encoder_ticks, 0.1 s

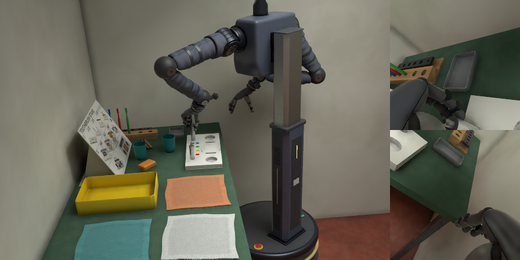R joints -21 29 -40 132 4 -60 4, 249 -60 79, 0 0 -100, 71 70 0, 96, tips 15 -12 123, 21 106 124, 4 106 125, -13 107 122, -28 104 102. L joints 38 83 -113 136 -29 -57 110, 251 304 92, 3 0 -100, -100 -1 -3, 15, tips 16 -31 125, 24 -60 125, 6 -61 125, -10 -43 56, -22 -41 51. Torso joints 834. Base. Camera -1300 1572 906, 71 -59 -38, -66 -75 -7
1809,2381,1591,3553,2095,1361,2099,96,15,-12,123,21,106,124,4,106,125,-13,107,122,-28,104,102,2478,2998,761,3597,1719,1399,3302,15,16,-31,125,24,-60,125,6,-61,125,-10,-43,56,-22,-41,51,834,0,0,2048

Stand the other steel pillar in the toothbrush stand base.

1809,2382,1591,3556,2094,1359,2099,96,15,-12,123,21,106,124,4,106,125,-13,107,122,-28,104,102,2507,2996,731,3597,1718,1397,3306,0,16,-41,122,23,-57,124,6,-56,123,-10,-43,56,-22,-41,52,833,0,0,2048
